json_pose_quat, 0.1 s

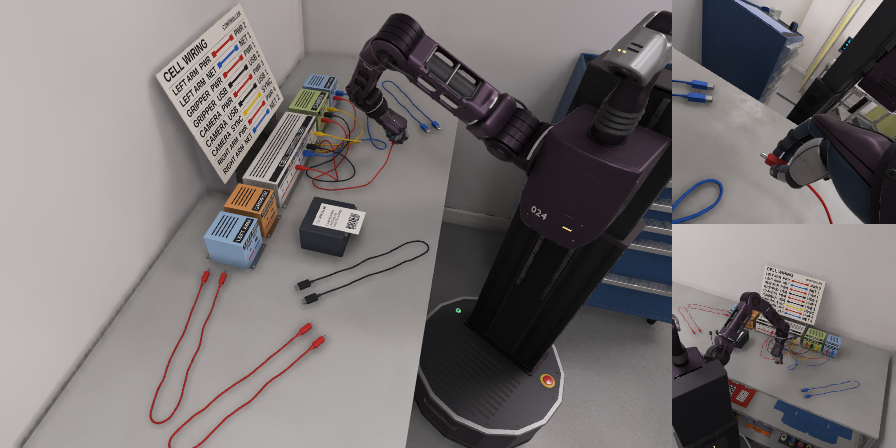R 32 -509 79, -17 -9 -98, -48 88 0, 7, tips 13 29 104, 20 49 106, 5 49 105, -8 35 48, -18 34 44. Base. Camera 857 146 831, -46 -50 -73, -74 67 0
{"arm": {"position": [0.032, -0.509, 0.079], "rotation": [0.094, 0.246, -0.964, 0.022], "gripper": 0.007, "thumb": [0.013, 0.029, 0.104], "index": [0.020, 0.049, 0.106], "middle": [0.005, 0.049, 0.105], "ring": [-0.008, 0.035, 0.048], "little": [-0.018, 0.034, 0.044]}, "base": [0.000, 0.000, 0.000]}

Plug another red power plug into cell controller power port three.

{"arm": {"position": [0.072, -0.511, 0.087], "rotation": [0.090, 0.364, -0.926, 0.033], "gripper": 0.000, "thumb": [0.014, 0.042, 0.100], "index": [0.019, 0.043, 0.103], "middle": [0.005, 0.044, 0.103], "ring": [-0.008, 0.035, 0.047]}}
